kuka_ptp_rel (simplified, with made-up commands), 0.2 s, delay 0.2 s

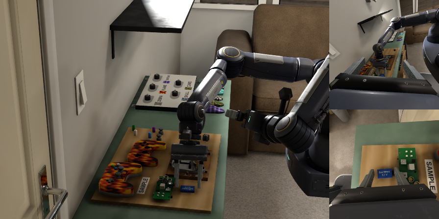R joints -8 87 51 66 120 -48 -32, 490 239 855, -4 52 -85, 100 7 0, 58. L joints 74 7 16 107 47 97 21, 324 346 1132, 44 -86 -26, -86 -31 -40, 110. Torso joints 539. Base. Camera 358 1631 1700, 13 -91 -39, -99 -15 1

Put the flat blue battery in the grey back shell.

R: PTP_REL {A1 -0.01, A2 0.00, A3 0.00, A4 -0.08, A5 0.01, A6 -0.06, A7 -0.03}
R: GRIP(17.6)
